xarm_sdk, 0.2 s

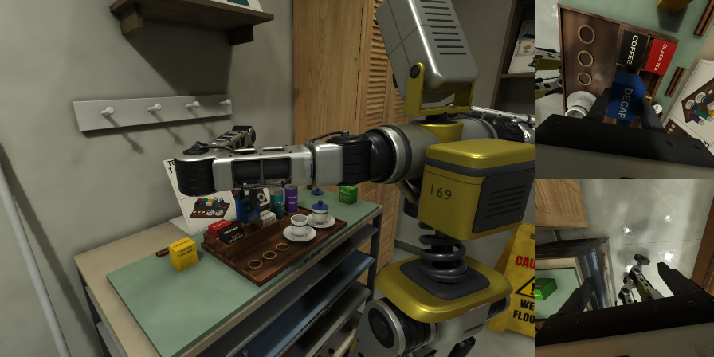R 289 -369 197, 0 0 -100, -81 -58 0, 110. L 357 364 167, 0 0 -100, 90 44 1, 47. Base. Camera -416 545 501, 90 -30 -31, -32 -95 -4
right.set_servo_cartesian([288.7, -369.2, 196.9, 180.0, -0.2, -54.4])
right.set_gripper_position(848)
left.set_servo_cartesian([357.5, 363.5, 166.7, 179.7, 0.0, 116.3])
left.set_gripper_position(365)
base.move(0.0, 0.0, 0.0)

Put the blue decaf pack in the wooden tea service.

right.set_servo_cartesian([288.6, -369.4, 196.9, 180.0, -0.3, -54.4])
left.set_servo_cartesian([357.7, 363.9, 160.9, 179.6, -0.1, 116.2])
left.set_gripper_position(354)
